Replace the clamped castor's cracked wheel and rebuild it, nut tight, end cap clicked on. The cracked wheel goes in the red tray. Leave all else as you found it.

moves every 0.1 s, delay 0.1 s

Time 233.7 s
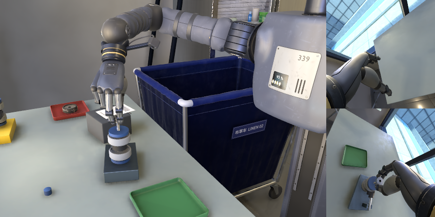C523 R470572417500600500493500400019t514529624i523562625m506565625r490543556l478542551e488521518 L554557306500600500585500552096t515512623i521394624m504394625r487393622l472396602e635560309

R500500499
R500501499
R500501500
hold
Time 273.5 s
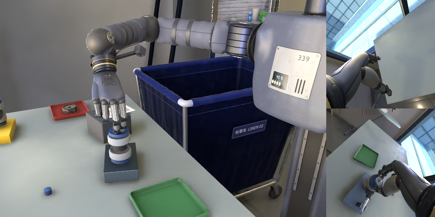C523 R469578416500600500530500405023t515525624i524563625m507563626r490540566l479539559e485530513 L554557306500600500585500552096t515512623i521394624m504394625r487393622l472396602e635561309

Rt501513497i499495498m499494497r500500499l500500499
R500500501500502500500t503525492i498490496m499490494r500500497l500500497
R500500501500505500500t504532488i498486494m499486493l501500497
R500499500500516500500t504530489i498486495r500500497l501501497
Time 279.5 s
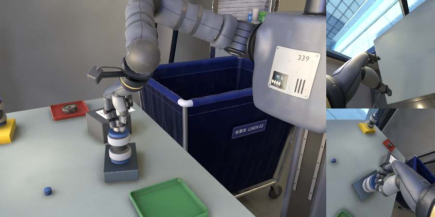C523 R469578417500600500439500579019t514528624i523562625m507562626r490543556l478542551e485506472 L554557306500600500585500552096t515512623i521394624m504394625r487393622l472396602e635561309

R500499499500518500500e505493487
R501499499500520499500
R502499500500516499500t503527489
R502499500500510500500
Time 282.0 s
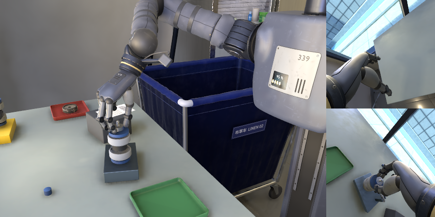C523 R469578416500600500433500425027t516525625i523567625m506568626r490540563l478539556e490509513 L554557306500600500585500552096t515512623i521394624m504394625r487393622l472396602e635560309

R499500500500464500500r500500502l501500502e498521510
R499500500500464500500r500500502e494532506
R499501500500462500500e491539500
R499500500500458500500t499501500l500500501e489536490
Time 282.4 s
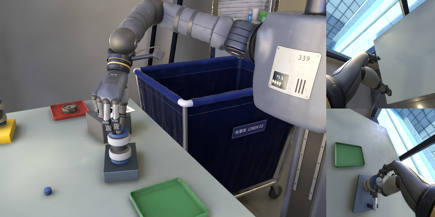C523 R469578416500600501487501401027t516525625i523568625m506567625r490540565l479539559e488522517 L554557306500600500585500552096t515512623i521394624m504394625r487393622l472396602e635561309

R500500500499461500500
R501500499499477500500
R501500500500492500500
hold
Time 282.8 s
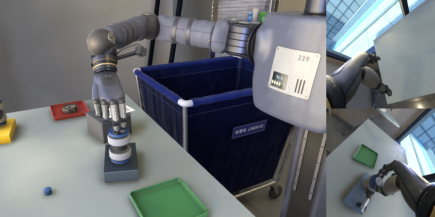C523 R469578416500600500529500404027t515525625i523568625m506567625r490540566l479539560e485528513 L554557306500600500585500552096t515512623i521394624m504394625r487393622l472396602e635561309

hold
Rt500507500i500496501m500495500
R500500500500501500500i500496501
Rt500501500i500495500m500494500
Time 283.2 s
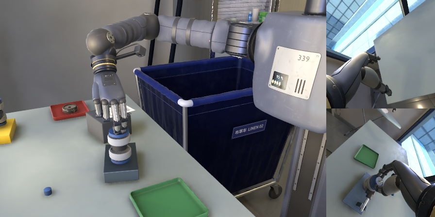C523 R469578416500600500530500405024t515527625i523566626m506565626r490540566l479539560e485528513 L554557306500600500585500552096t515512623i521394624m504394625r487393622l472396602e635561309

Ri500493499m500499499
R500500499500501500500t500505499i500497499m500498499
Rt502518495i499494498m499493497r500500499l500500499
R500500501500502500500t503528491i499491497m499489496r500500497l501500497
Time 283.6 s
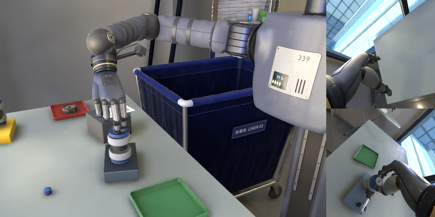C523 R469578416500600500529500404022t515526625i524562626m507564626r490540566l479539560e485528513 L554557306500600500585500552096t515512623i521394624m504394625r487393622l472396602e635561309

R500500500500505500500t502525492m499491496
R500500499500516500500t503526491i498489496m500489495r500500497l501501497
R500500499500526501500r500500497l501501497
R500500500500526501500t504529490i497488496m500488495
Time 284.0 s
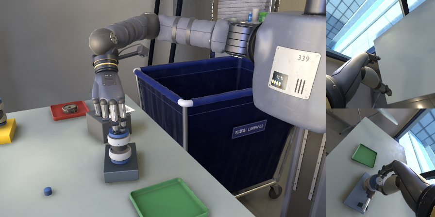C523 R469578417500600500513500401018t513529625i524561625m506563625r490540562l479539556e487527516 L554557306500600500585500552096t515512623i521394624m504394625r487393622l472396602e635561309

R499499499499520500500t507531488i497487495m499486494r500500497l500500498e504491506
R499499499499512500500t510534486i497486495m499484493l500500498
Rt512534486r500501497l500500498
Rl500501498
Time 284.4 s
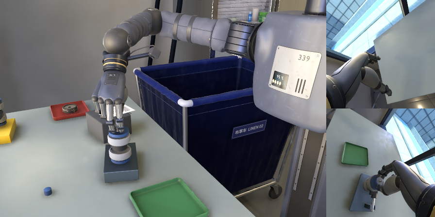C523 R470578417500600500490500401017t510530624i524561625m505563625r490540559l479540553e488525518 L554557306500600500585500552096t515512623i521394624m504394625r487393622l472396602e635560309

Rr500501498
R498499499500501500500
R498499499500509500500
R499500499500518500500t512533486i497485494r499501499l500501499
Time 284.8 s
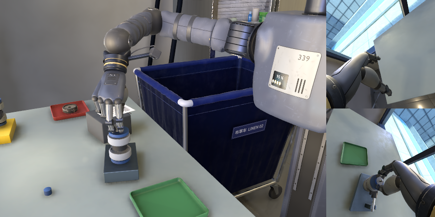C523 R469578417500600500487500401017t510530624i524561625m505563625r490541557l479541552e488525518 L554557306500600500585500552096t515512623i521394624m504394625r487393622l472396602e635560309

R499499499500520500500
R499499499500516500500
R499499499500510501500t513533486r500502499
hold
